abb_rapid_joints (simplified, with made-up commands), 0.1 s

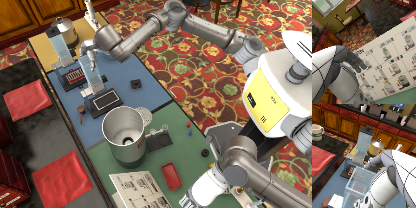R joints 97 58 -81 77 65 -92 116, 817 -369 340, 31 9 -95, 29 -96 0, 56, tips 13 14 134, 26 86 136, 7 86 135, -11 47 60. L joints 118 81 -92 110 -95 86 -102, 562 278 334, 0 0 -100, -89 -45 0, 72, tips 11 -7 134, 25 -95 135, 7 -95 135, -11 -43 71. Torso joints 596. Base. Camera 715 363 1076, -15 -51 -85, -96 28 0
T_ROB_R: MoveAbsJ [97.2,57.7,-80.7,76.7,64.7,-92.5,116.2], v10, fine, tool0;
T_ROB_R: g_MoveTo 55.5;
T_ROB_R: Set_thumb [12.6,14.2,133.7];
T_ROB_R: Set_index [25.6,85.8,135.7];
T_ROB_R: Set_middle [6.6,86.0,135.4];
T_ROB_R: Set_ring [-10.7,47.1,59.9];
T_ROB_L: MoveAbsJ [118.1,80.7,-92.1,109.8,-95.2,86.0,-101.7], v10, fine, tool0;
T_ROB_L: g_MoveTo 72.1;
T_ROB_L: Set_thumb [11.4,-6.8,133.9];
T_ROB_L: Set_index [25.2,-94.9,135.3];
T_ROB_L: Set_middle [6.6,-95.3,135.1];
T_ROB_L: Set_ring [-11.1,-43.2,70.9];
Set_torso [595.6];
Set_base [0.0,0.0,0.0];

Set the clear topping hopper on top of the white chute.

T_ROB_R: MoveAbsJ [96.2,57.7,-80.7,77.3,64.3,-92.0,116.8], v60, fine, tool0;
T_ROB_R: g_MoveTo 40.3;
T_ROB_R: Set_thumb [13.5,28.8,132.2];
T_ROB_R: Set_index [24.7,78.9,134.5];
T_ROB_R: Set_middle [7.0,77.9,133.4];
T_ROB_R: Set_ring [-10.7,47.2,59.9];
T_ROB_L: MoveAbsJ [118.0,80.6,-92.1,109.7,-95.2,86.0,-101.8], v10, fine, tool0;
T_ROB_L: g_MoveTo 72.0;
T_ROB_L: Set_thumb [11.3,-7.1,133.9];
T_ROB_L: Set_index [25.2,-95.1,135.3];
T_ROB_L: Set_middle [6.6,-95.5,135.1];
T_ROB_L: Set_ring [-11.1,-43.3,70.5];
